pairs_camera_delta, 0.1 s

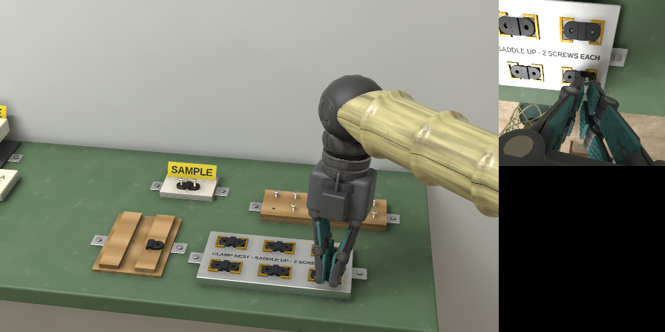R 113 139 1054, -8 92 39, 94 20 -29, 7. Camera 1533, 0 -84 -54

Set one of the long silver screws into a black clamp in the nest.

position x=+0 y=+2 z=+1 rotation rx=-0.1 ry=+0.0 rz=+0.0 grip=-1
